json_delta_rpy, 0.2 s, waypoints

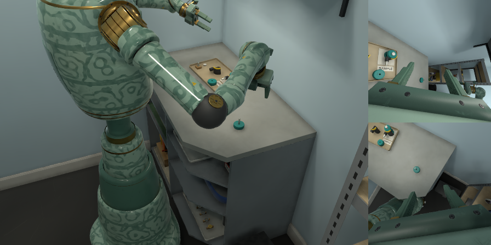R 461 -258 1100, 31 28 -91, 66 -75 0, 69. L 563 339 1106, 59 -72 -36, -22 -57 79, 76. Base. Camera -156 -1113 1790, 29 73 -63, 92 -39 -2

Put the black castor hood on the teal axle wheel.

{"right": {"position": {"x": -0.2, "y": -0.3, "z": 0.2}}, "left": {"position": {"x": 12.8, "y": 10.0, "z": 2.6}, "rotation": {"roll": 16.2, "pitch": -1.5, "yaw": -4.8}, "grip": 0.65}, "base": {"forward": 0.1, "left": -0.1, "turn_left": 0.0}}
